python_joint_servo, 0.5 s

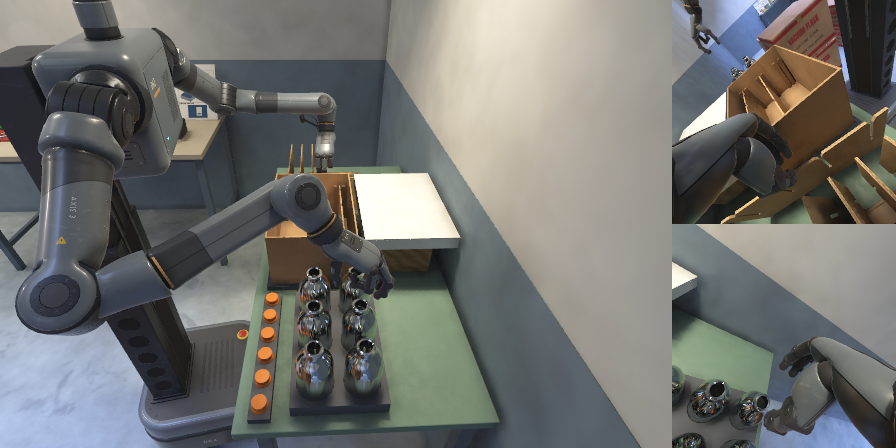R joints -12 56 -1 128 25 -78 55, 477 -403 326, -1 0 -100, 90 -44 0, 62, tips 17 8 123, 27 86 125, 6 86 124, -13 40 67. L joints 25 44 -21 79 81 -89 -87, 531 309 187, 2 9 -100, 20 98 9, 15, tips 17 -31 123, 25 -63 124, 6 -62 125, -13 -40 67. Torso joints 792. Base. Camera 332 -850 832, 17 77 -61, 98 -21 1
right.servo_j([-0.214, 0.970, -0.022, 2.236, 0.434, -1.358, 0.954])
right.gripper.move(0.062)
right.move_thumb(0.017, 0.008, 0.123)
right.move_index(0.027, 0.086, 0.125)
right.move_middle(0.006, 0.086, 0.124)
right.move_ring(-0.013, 0.040, 0.067)
left.servo_j([0.438, 0.763, -0.374, 1.381, 1.407, -1.555, -1.513])
left.gripper.move(0.015)
left.move_thumb(0.017, -0.031, 0.123)
left.move_index(0.025, -0.063, 0.124)
left.move_middle(0.006, -0.062, 0.125)
left.move_ring(-0.013, -0.040, 0.067)
torso.move(0.792)
base.move(0.000, 0.000, 0.000)

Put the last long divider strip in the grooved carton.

right.servo_j([-0.215, 0.969, -0.022, 2.238, 0.434, -1.359, 0.954])
left.servo_j([0.455, 0.705, -0.414, 1.243, 1.379, -1.493, -1.615])
left.gripper.move(0.002)
left.move_thumb(0.017, -0.036, 0.123)
left.move_index(0.025, -0.056, 0.124)
left.move_middle(0.006, -0.052, 0.125)
